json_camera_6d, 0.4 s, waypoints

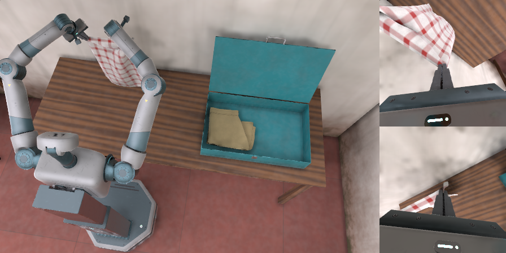R -352 -478 1636, 6 -5 100, 73 69 -1, 3. L -595 -509 1649, 6 -4 100, -79 61 7, 2. Base. Camera 2601, 1 -42 -91
{"right": {"position": [-0.352, -0.478, 1.636], "rotation": [0.686, -0.724, -0.074, 0.725, 0.689, -0.011], "gripper": 0.003}, "left": {"position": [-0.595, -0.509, 1.649], "rotation": [0.611, 0.791, -0.007, -0.789, 0.610, 0.071], "gripper": 0.002}, "base": [0.000, 0.000, 0.000]}

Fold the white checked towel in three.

{"right": {"position": [-0.353, -0.459, 1.652], "rotation": [0.686, -0.723, -0.079, 0.725, 0.689, -0.008], "gripper": 0.000}, "left": {"position": [-0.598, -0.491, 1.665], "rotation": [0.612, 0.791, 0.002, -0.788, 0.610, 0.077], "gripper": 0.000}, "base": [0.000, 0.000, 0.000]}
